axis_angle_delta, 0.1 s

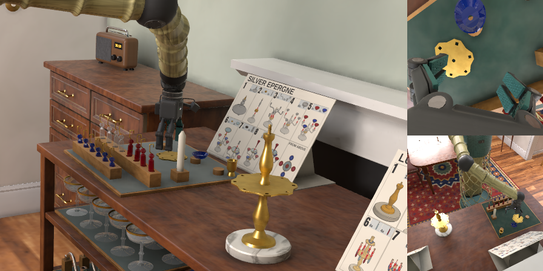R 829 81 67, -1 0 -100, -66 -75 0, 108. Base. Camera -111 -1728 657, 49 83 -26, 87 -49 7

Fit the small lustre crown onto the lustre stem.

position: 1.9 2.7 0.6; rotation: -0.06 -0.12 -0.99 1.5
base: 0.0 0.0 0.0
